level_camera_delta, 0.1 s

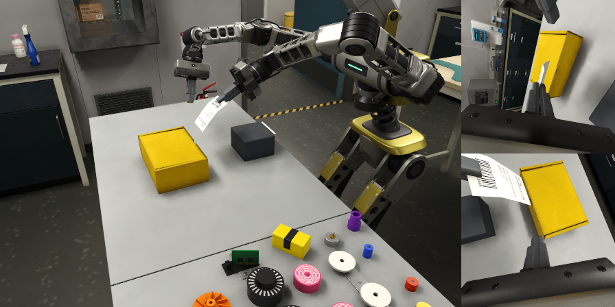R -145 452 1126, -7 85 -53, -93 -24 -27, 0. L -38 422 1032, -80 50 -35, 46 87 20, 0. Base. Camera 623, -1 51 86, 100 2 0

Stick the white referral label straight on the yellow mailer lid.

R500500500 L500500500 B511500500
